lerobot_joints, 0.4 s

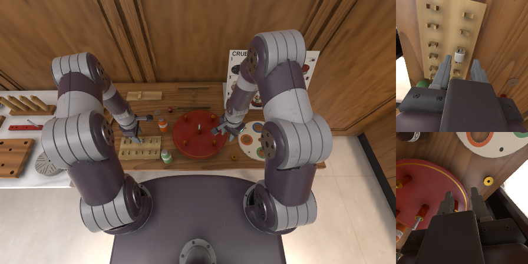R joints -10 34 23 113 -4 9 58, 380 -136 114, 1 -1 -100, -70 -71 0, 36. L joints 16 38 39 90 1 13 75, 400 287 61, -1 0 -100, 100 3 -1, 41. Torso joints 791. Base. Head 0 62. Camera 7 1 847, 47 0 -88, 0 -100 0
{"right_j1.pos": -9.8, "right_j2.pos": 34.4, "right_j3.pos": 23.4, "right_j4.pos": 112.9, "right_j5.pos": -3.5, "right_j6.pos": 8.8, "right_j7.pos": 58.0, "right_grip.pos": 38, "left_j1.pos": 16.2, "left_j2.pos": 37.7, "left_j3.pos": 39.4, "left_j4.pos": 90.1, "left_j5.pos": 0.8, "left_j6.pos": 13.1, "left_j7.pos": 74.9, "left_grip.pos": 43, "t1.pos": 790.6, "forward.pos": 0.0, "left.pos": 0.0, "turn_left.pos": 0.0, "pan.pos": -0.1, "tilt.pos": 62.0}

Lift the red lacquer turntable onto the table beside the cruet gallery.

{"right_j1.pos": -20.5, "right_j2.pos": 33.4, "right_j3.pos": 23.4, "right_j4.pos": 113.5, "right_j5.pos": -0.4, "right_j6.pos": 9.4, "right_j7.pos": 65.6, "right_grip.pos": 38, "left_j1.pos": 16.1, "left_j2.pos": 37.7, "left_j3.pos": 39.4, "left_j4.pos": 90.1, "left_j5.pos": 0.8, "left_j6.pos": 13.1, "left_j7.pos": 75.0, "left_grip.pos": 43, "t1.pos": 790.6, "forward.pos": -0.1, "left.pos": -0.1, "turn_left.pos": 0.0, "pan.pos": -0.1, "tilt.pos": 62.0}
